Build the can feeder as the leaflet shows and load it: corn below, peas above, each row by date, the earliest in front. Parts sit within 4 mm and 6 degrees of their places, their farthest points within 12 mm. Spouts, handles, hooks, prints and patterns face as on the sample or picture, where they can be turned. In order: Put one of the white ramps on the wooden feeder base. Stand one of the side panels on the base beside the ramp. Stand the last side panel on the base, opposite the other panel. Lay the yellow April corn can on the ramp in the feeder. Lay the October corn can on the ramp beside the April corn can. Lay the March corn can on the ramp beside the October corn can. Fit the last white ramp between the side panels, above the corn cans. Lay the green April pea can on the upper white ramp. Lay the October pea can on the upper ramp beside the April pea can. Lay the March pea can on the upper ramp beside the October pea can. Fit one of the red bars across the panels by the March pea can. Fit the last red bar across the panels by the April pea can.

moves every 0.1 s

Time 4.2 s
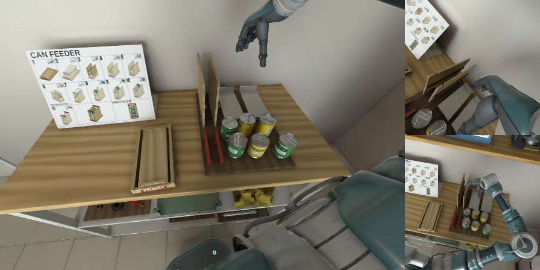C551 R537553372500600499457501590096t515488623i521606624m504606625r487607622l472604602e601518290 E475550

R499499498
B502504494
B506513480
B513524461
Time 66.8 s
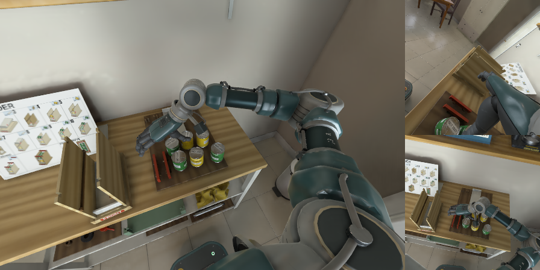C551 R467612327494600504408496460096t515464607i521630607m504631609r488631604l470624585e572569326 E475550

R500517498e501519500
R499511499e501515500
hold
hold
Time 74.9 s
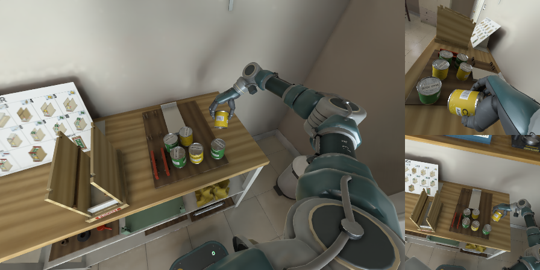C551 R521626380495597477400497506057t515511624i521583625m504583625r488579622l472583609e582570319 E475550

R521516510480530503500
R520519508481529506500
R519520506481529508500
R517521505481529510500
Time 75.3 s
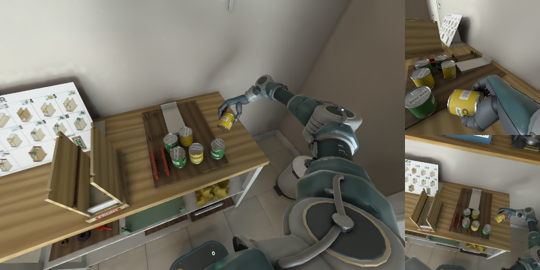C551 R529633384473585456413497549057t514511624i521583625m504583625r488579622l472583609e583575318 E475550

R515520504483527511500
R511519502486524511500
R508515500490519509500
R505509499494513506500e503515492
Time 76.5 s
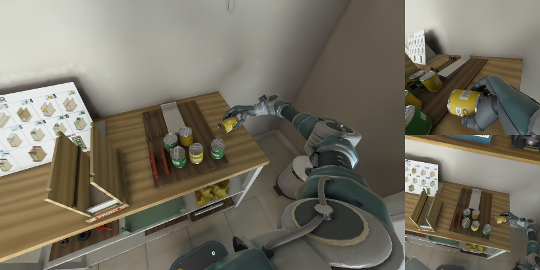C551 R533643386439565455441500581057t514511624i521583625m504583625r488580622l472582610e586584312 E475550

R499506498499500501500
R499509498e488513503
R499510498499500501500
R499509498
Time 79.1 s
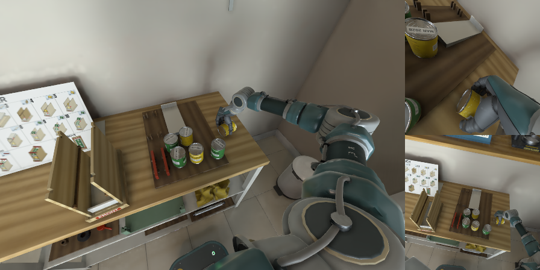C551 R527648382513597478443526578074t515502624i521591625m504592625r487591621l473592608e588573314 E475550

hold
hold
hold
hold
Rt500504500i500498500m500497500r500497500l500497501
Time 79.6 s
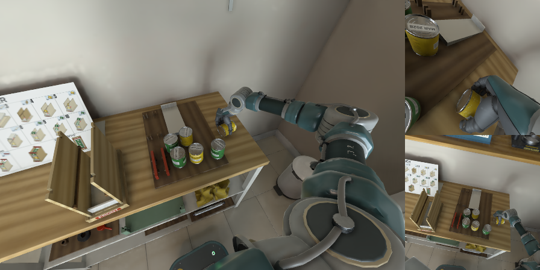C551 R527648382515597479443526578074t515502624i521591625m504592625r487591621l473592608e588573314 E475550

Rt500506500i500495500m500495500r500495500l500495501
Rt500506500m500495500r500495500l500495501
Rt500506500i500495500m500495500r500495500l499498500
Rt500505500i500495500m500495500r500495500l499501499
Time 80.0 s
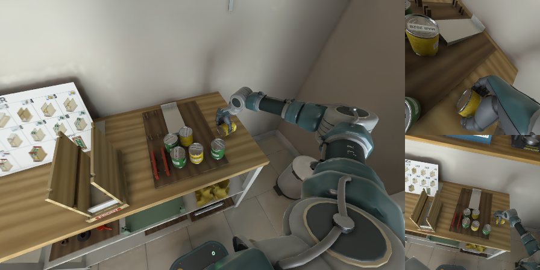C551 R527648382515597479443526578063t515508624i521586625m504586625r487586621l473583611e588573314 E475550

Rt500501500i500495500m500495500r500495500l499503498
Rt500508500i500497500m500499500l499500498
R499499498t501524497i500491499m500496499
Rt502538492i500484498m500493498r501496500
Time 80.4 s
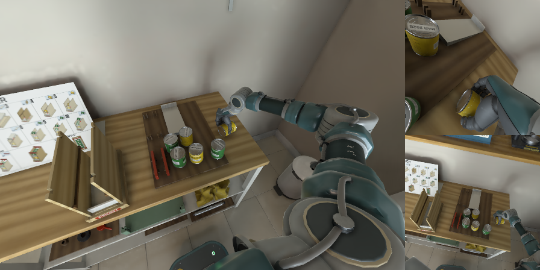C551 R527648382515597479443526578059t516510624i521584625m504584625r487583622l473581610e588573314 E475550

Rt502540490i499480497m501490498
Rt502540490i499477497m501487498l500499500
R499496499r500494499l500498500
R499491498i500477497
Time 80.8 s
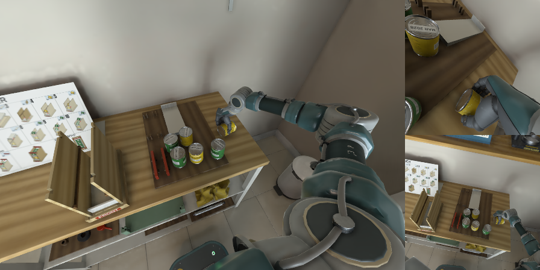C551 R527647382515597479443526578057t516512624i521584625m504584625r487583622l472581609e588572314 E475550

R497481497500500500500
R492473496499500499500
R484465492498501498500
R475461488497501498500
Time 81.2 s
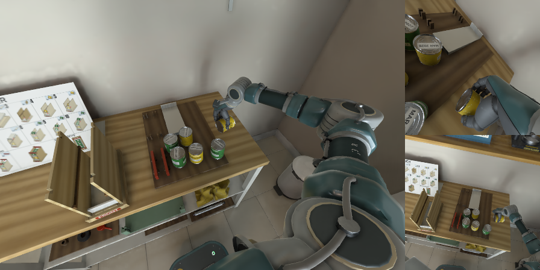C551 R522635380516596477444528578057t516512624i521584625m504584625r487583621l472580609e588570315 E475550

R467461483497500497500
R461464479497500497500
R456468476498501498500e481492515
R454472473498501499500t501540489
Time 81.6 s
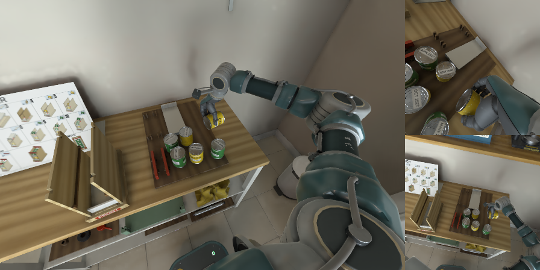C551 R506621371519594473446533577057t516512624i521584625m504584625r487583621l472580609e582567320 E475550

R452474471498501499500
R452475471498501499500
R452476470498501498500
R452477470
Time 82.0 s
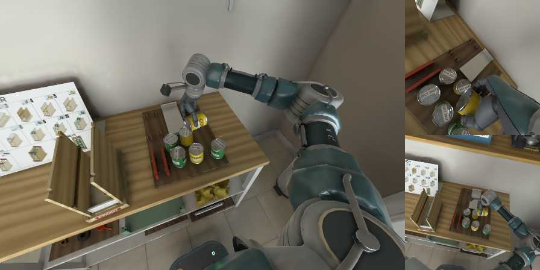C551 R486610358521593471448536577057t516512624i521584625m504584625r487583621l472580609e570565327 E475550

R451478469498500499500e462493515
R452478469498501499500e458490514
R452478468498501499500
R453479468498501499500
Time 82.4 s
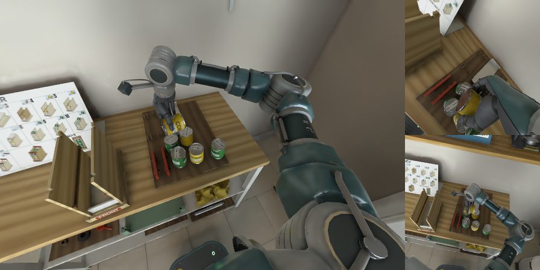C551 R465601345522592468449539577057t516512624i521584625m504584625r487583621l472580609e552562334 E475550

R453479467498502499500
R453480466499502498500t500540489r501494500
R453480466499502498500e449486501
R453480466499502499500
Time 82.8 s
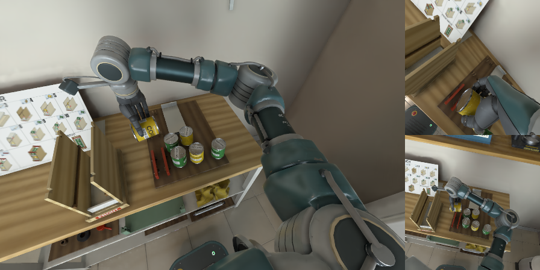C551 R446592332523591466453541578057t515512624i521584625m504584625r487583622l472580609e531556335 E475550

R454481465498502499500
R454483464498502499500e450480490
R453486464498503499500e453474486
R453488464499503499500
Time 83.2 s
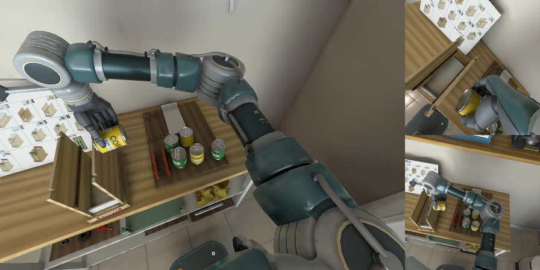C551 R426587317524590463457544579057t515512624i521584625m504584625r487584622l472580609e510548331 E475550

R454494463498503499500
R455497463498504500500e454491476
R459502467498504500500e463485476
R466505472498503501500e470483478
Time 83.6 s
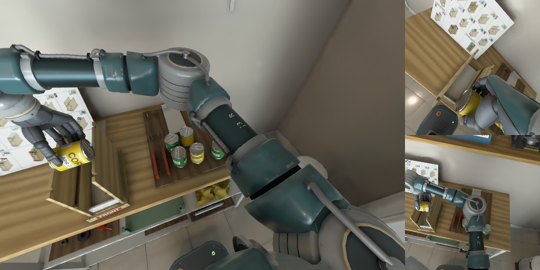C551 R408586303522588459461547579057t515512624i521584625m504584625r488584622l472580609e491543322 E475550

R476506480498503501500e480492484
R486505488e488499490
R494502494499501501500
R499500497
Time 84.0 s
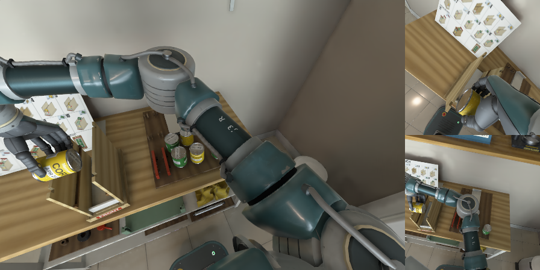C551 R402588298520588457462548579057t515512624i521584625m504584625r488584622l472580609e484541317 E475550

hold
hold
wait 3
R502499500
hold
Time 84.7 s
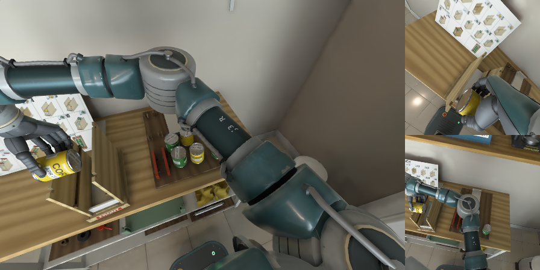C551 R402588298520588457462548579057t515512624i521584625m504584625r488584622l472580609e484541317 E475550

hold
Rt502539490r500494499
hold
R501502498501500499500
R502505499
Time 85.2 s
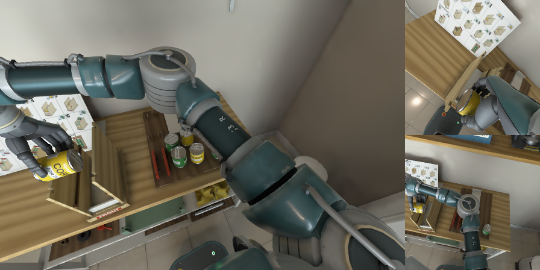C551 R403589298521588457463548580057t515512624i521584625m504584625r487583622l472580609e484541317 E475550

R503513499501500499500
R504524500502500499500
R503534500
R502540499
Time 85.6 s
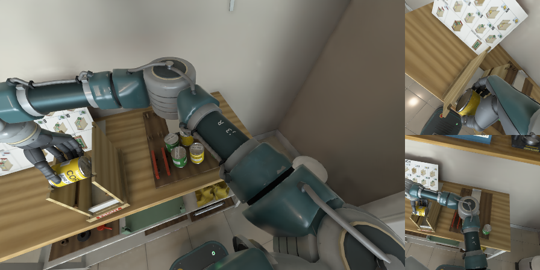C551 R404600299522588459463547580057t515512624i521584625m504584625r487583622l472580609e485546318 E475550

R501542499e500521502
R501541499e500521501
R501539499
R501537498e500531499
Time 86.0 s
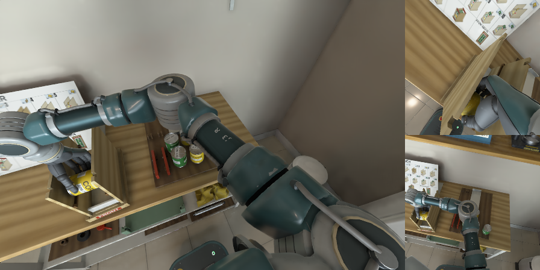C551 R404617298522588458463547580057t515512624i521584625m504584625r487583622l472580609e485555319 E475550

R501535498e499536497
R501535499t503540489m500487498e501535496
R501532499e501527496
R501527498
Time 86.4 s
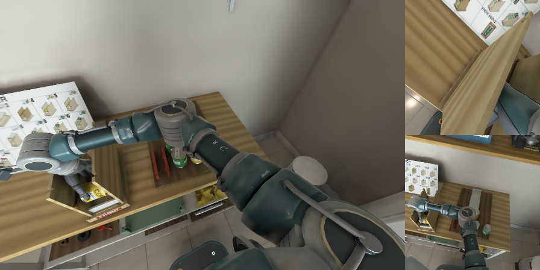C551 R404632298522588458463547580057t516512624i521584625m504584625r487583621l472580609e485569317 E475550

R501521498
R501516498
R501511499e499514496
R501507498e499513496
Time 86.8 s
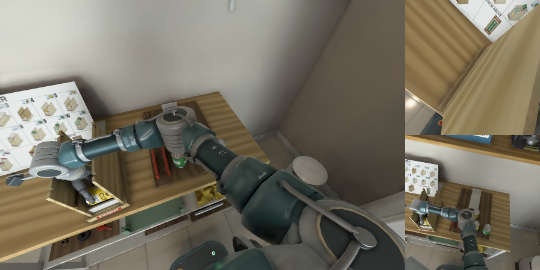C551 R404639298522588458463547580057t516512624i521584625m504584625r487583621l472580609e485575316 E475550

R501503499e500507498
Re500504499
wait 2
R501502499t501531493i500483498m500491498r501496500
Rt500511499i500494500m500497500r500499500
Rt500499500i500501500m500501500r500501500l500501500
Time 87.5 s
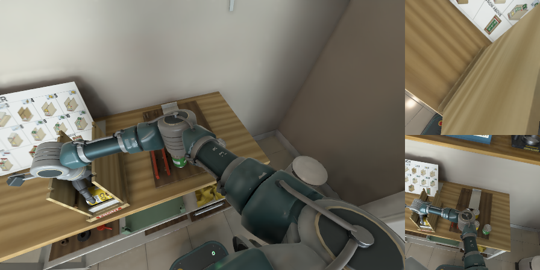C551 R404639298521589459463547580058t516511624i521584625m504584625r487583621l472580609e485577316 E475550

Ri500502500m500502500r500502500l500502500
Rt500499500i500502500m500502500r500503500l500503500
Ri500503500m500503500r500503500l500503500
R500500499t500496500i500505500m500506500r500505500l500507500
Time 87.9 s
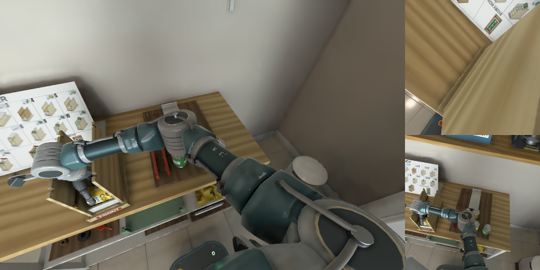C551 R404640298521588458463547580064t516508624i521586625m504586625r487586621l472583609e486577316 E475550

Rt499492500i500506500m500506500r500506500l501507500
Ri500503500m500503500r500503500
Rt499499500i500501500m500499500l500502499
Rl500502499
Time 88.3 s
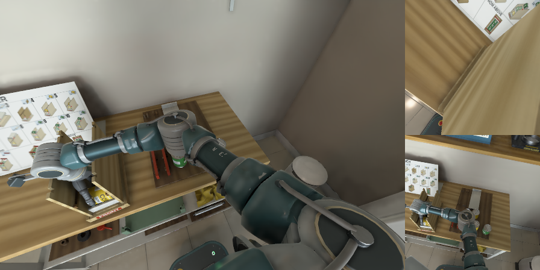C551 R404640298521588459463547580075t515501624i521590625m504591625r487591621l473590609e485577316 E475550

R501498499t500503500
R500496499l500501500
R500492500i500499500
R499487501
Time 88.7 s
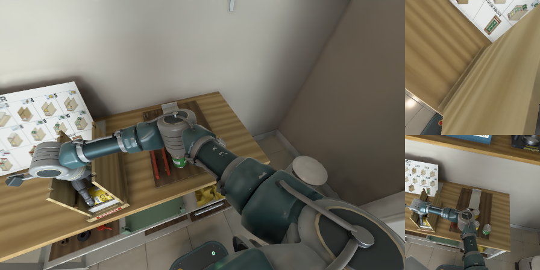C551 R404638298521588459463547580072t515503624i521590625m504590626r487590621l472592608e485576316 E475550

R499479502
R499471503
R499461502
R500453501
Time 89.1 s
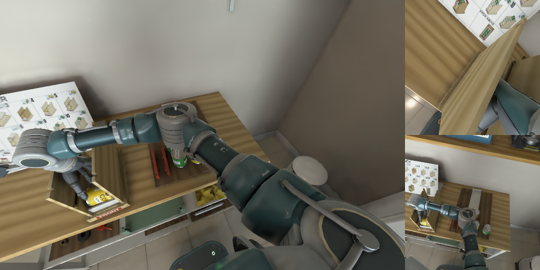C551 R403626299521588459463547580071t515503624i521590625m504590626r487590621l472592608e485571317 E475550

R501446499e498461505
R501443497e499452504
R503442497501499500500
R506445497502498499500e502452499
